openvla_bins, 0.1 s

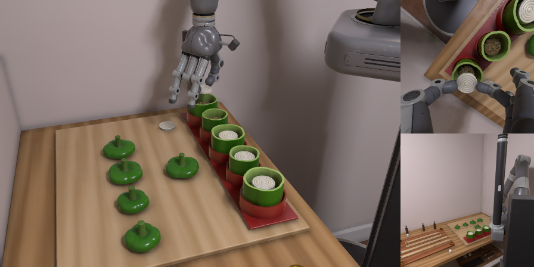R 8 -128 1122, 0 88 48, -56 40 -73, 36, tips 0 -32 158, 30 101 173, 0 28 160, -30 100 174. Base. Camera 569, -1 -87 -50

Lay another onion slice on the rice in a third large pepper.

128 131 130 128 128 128 37 128 128 128 128 128 128 128 128 128 128 128 128 128 128 128
